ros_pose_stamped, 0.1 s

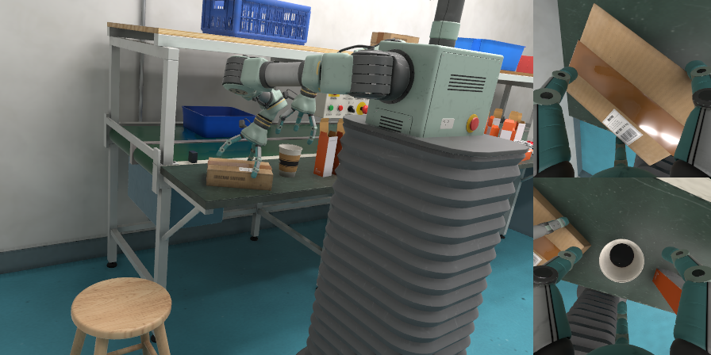R 580 -28 947, 20 7 -98, -18 -98 -11, 122, tips 0 -69 147, 60 34 147, -60 34 147. L 568 208 848, 17 35 -92, 59 -79 -19, 142, tips 0 95 139, 65 -38 147, -78 -49 140. Camera -662 987 1256, 77 -56 -29, -56 -82 12
right_pose: {position: {x: 0.5803, y: -0.0279, z: 0.9472}, orientation: {x: -0.990, y: 0.094, z: -0.096, w: 0.045}}
right_gripper: {position: 0.1222}
right_thumb: {thumb_x: 0.0000, thumb_y: -0.0694, thumb_z: 0.1467}
right_index: {index_x: 0.0598, index_y: 0.0345, index_z: 0.1468}
right_middle: {middle_x: -0.0597, middle_y: 0.0345, middle_z: 0.1468}
left_pose: {position: {x: 0.5679, y: 0.2076, z: 0.8476}, orientation: {x: -0.935, y: -0.293, z: -0.139, w: 0.143}}
left_gripper: {position: 0.1421}
left_thumb: {thumb_x: 0.0000, thumb_y: 0.0946, thumb_z: 0.1391}
left_index: {index_x: 0.0655, index_y: -0.0379, index_z: 0.1469}
left_middle: {middle_x: -0.0779, middle_y: -0.0492, middle_z: 0.1403}

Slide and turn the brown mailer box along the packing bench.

right_pose: {position: {x: 0.5805, y: -0.0276, z: 0.9469}, orientation: {x: -0.990, y: 0.094, z: -0.096, w: 0.045}}
right_gripper: {position: 0.1228}
right_index: {index_x: 0.0600, index_y: 0.0346, index_z: 0.1463}
right_middle: {middle_x: -0.0600, middle_y: 0.0346, middle_z: 0.1463}
left_pose: {position: {x: 0.5461, y: 0.2056, z: 0.8461}, orientation: {x: -0.901, y: -0.386, z: -0.123, w: 0.156}}
left_thumb: {thumb_x: 0.0010, thumb_y: 0.0906, thumb_z: 0.1411}
left_index: {index_x: 0.0755, index_y: -0.0439, index_z: 0.1429}
left_middle: {middle_x: -0.0789, middle_y: -0.0422, middle_z: 0.1423}
